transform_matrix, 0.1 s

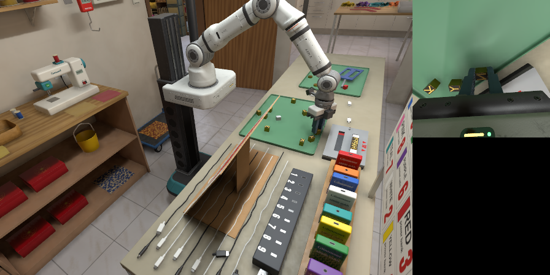R 663 -26 28, 0 0 -100, 55 83 0, 21. Base. Camera 737 -964 642, -47 65 -59, 84 53 -9
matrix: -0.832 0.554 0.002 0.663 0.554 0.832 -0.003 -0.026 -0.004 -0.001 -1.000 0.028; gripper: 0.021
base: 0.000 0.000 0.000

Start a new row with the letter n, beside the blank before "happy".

matrix: -0.797 0.604 0.002 0.668 0.604 0.797 -0.003 -0.032 -0.003 -0.001 -1.000 0.051; gripper: 0.015
